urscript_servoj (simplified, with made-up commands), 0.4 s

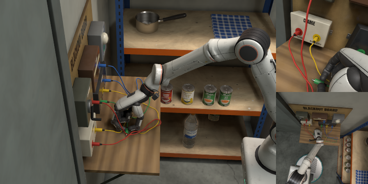R joints 21 28 105 52 40 -77, 682 -71 1, -2 35 -94, 100 5 0, 0, tips 24 52 155, 26 79 157, 9 62 95, -14 58 85, -30 57 76. Torso joints 481. Base. Camera 492 1005 1160, 10 -75 -65, -99 -14 1
servoj([0.3614, 0.4816, 1.8269, 0.9099, 0.6903, -1.3373])
rq_move(255)
set_thumb([0.024, 0.052, 0.155])
set_index([0.026, 0.079, 0.157])
set_middle([0.009, 0.062, 0.095])
set_ring([-0.014, 0.058, 0.085])
set_little([-0.030, 0.057, 0.076])
set_torso([0.481])
set_base([0.000, 0.000, 0.0000])

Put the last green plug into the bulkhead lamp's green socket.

servoj([0.3671, 0.3844, 1.8625, 0.8001, 0.7044, -1.1196])
set_thumb([0.025, 0.060, 0.151])
set_index([0.027, 0.072, 0.154])
set_middle([0.009, 0.064, 0.092])
set_ring([-0.015, 0.060, 0.082])
set_little([-0.030, 0.058, 0.075])
set_base([0.000, 0.000, 0.0001])
